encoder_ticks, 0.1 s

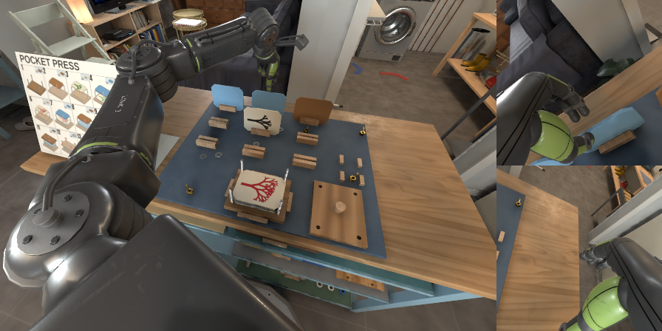R joints 114 45 -76 111 83 -97 65, 457 -158 296, 0 0 -100, 100 0 0, 96, tips 15 -12 123, 21 106 124, 4 106 125, -13 107 122, -28 104 102. L joints 95 48 -88 68 66 -69 45, 651 388 135, 0 0 -100, -93 -37 0, 20, tips 15 -29 124, 23 -64 125, 6 -64 125, -10 -40 66, -22 -39 59. Torso joints 319. Base. Head 38 50. Camera 83 48 483, 50 39 -77, 61 -79 0
3345,2555,1178,3307,2991,941,2783,96,15,-12,123,21,106,124,4,106,125,-13,107,122,-28,104,102,3131,2595,1046,2818,2797,1264,2558,20,15,-29,124,23,-64,125,6,-64,125,-10,-40,66,-22,-39,59,319,0,0,2048,2476,2620

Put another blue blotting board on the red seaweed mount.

3345,2554,1178,3307,2990,941,2783,96,15,-12,123,21,106,124,4,106,125,-13,107,122,-28,104,102,3118,2598,1044,2822,2789,1272,2570,20,15,-29,124,23,-64,125,6,-64,125,-10,-40,66,-22,-40,59,319,0,0,2048,2476,2620
